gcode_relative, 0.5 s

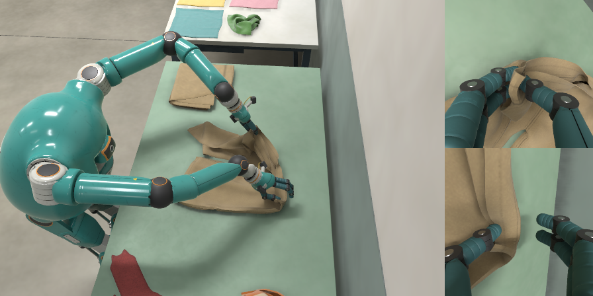R 792 -49 840, 71 0 -70, 70 -1 71, 43, tips 0 -31 145, 12 30 146, -12 29 146. L 678 218 895, 49 1 -87, 51 -82 28, 0, tips 0 6 146, 12 -6 147, -12 -5 147. Base. Camera 666 -918 2099, -7 65 -75, 100 7 -3

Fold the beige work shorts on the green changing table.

T1 G91 G1 X-2.5 Y-15.3 Z0.1 A0.1 B0.0 C-1.2 S44.2
T1 M100 (thumb) 0.0 -0.8 0.9
T2 G91 G1 X3.1 Y-13.7 Z-0.3 A0.0 B0.0 C-1.4 S0.0
M100 (base) 1.1 -0.3 0.9
